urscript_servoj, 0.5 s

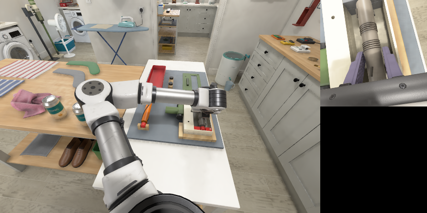R joints -44 102 91 126 117 78 -88, 739 -131 51, 60 0 -80, -1 -100 0, 33. Torso joints 616. Base. Camera 253 10 513, 73 9 -68, 12 -99 0
servoj([-0.7655, 1.7886, 1.5823, 2.2008, 2.0469, 1.3697, -1.5273])
rq_move(179)
set_torso([0.616])
set_base([0.000, 0.000, 0.0000])

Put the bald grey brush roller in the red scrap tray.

servoj([-0.8318, 1.8332, 1.4634, 2.0837, 1.9110, 1.3542, -1.3344])
rq_move(254)
